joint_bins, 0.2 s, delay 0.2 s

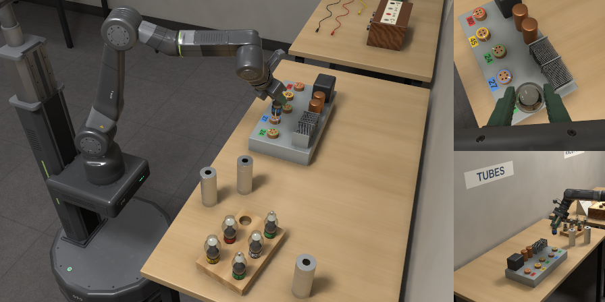R joints -18 28 59 28 68 -52, 635 231 234, 26 55 -80, 91 -42 0, 37. Torso joints 296. Base. Camera 939 -892 1029, -30 69 -66, 92 39 -1

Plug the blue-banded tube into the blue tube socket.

121 135 115 134 144 112 65 128 128 128 128
